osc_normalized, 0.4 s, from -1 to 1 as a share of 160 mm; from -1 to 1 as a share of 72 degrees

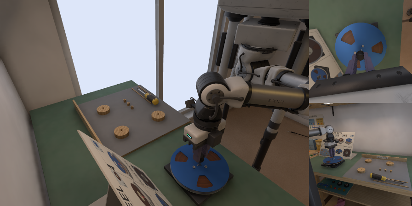R 701 -1 91, 0 0 -100, -95 32 1, 21. Camera 1074 124 520, -66 -52 -55, -61 79 -1

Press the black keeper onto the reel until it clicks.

[-0.005, 0.007, -0.104, 0.000, 0.000, 0.000, 0.99]
